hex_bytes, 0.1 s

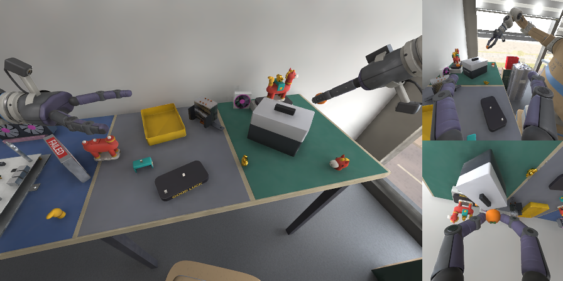R 277 211 363, -33 77 56, -86 1 -51, 21, tips 0 -18 145, 0 19 146. L -193 187 278, 99 7 11, 11 -12 -99, 126, tips 0 75 146, 0 -74 147. Base. Camera 452, 0 71 71, 100 0 0

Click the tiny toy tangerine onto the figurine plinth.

7AE90F8167BB80579FF2F800800800800800800800800800800800800000800800800800800800800800800
